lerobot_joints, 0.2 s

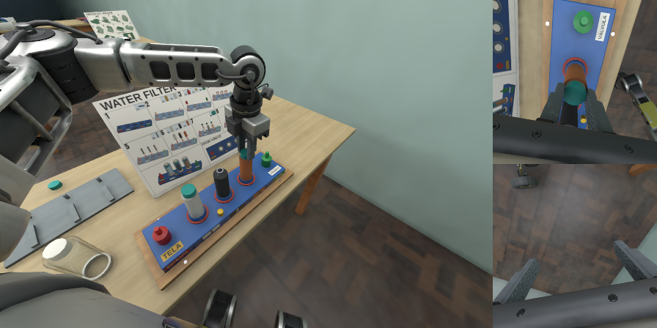R joints 139 90 -120 112 -83 107 -72, 329 -431 229, 1 0 -100, 100 9 1, 110. L joints 99 31 -99 96 -83 85 28, 456 111 154, 1 1 -100, -60 -80 -1, 30. Torso joints 350. Base. Head 15 46. Camera 118 21 465, 67 18 -72, 26 -97 0
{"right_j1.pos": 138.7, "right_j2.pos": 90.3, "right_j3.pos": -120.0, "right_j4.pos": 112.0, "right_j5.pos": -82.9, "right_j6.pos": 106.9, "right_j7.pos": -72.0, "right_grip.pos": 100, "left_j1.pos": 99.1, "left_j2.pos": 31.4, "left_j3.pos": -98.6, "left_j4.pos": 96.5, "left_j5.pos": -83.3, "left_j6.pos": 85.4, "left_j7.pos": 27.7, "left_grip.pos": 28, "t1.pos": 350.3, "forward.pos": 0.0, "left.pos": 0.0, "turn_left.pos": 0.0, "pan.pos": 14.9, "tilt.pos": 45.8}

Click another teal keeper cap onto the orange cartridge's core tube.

{"right_j1.pos": 138.5, "right_j2.pos": 90.0, "right_j3.pos": -120.2, "right_j4.pos": 111.8, "right_j5.pos": -82.8, "right_j6.pos": 106.7, "right_j7.pos": -72.0, "right_grip.pos": 100, "left_j1.pos": 97.7, "left_j2.pos": 31.4, "left_j3.pos": -99.3, "left_j4.pos": 96.4, "left_j5.pos": -84.6, "left_j6.pos": 84.1, "left_j7.pos": 27.7, "left_grip.pos": 16, "t1.pos": 350.2, "forward.pos": -0.1, "left.pos": 0.0, "turn_left.pos": 0.0, "pan.pos": 14.8, "tilt.pos": 45.8}
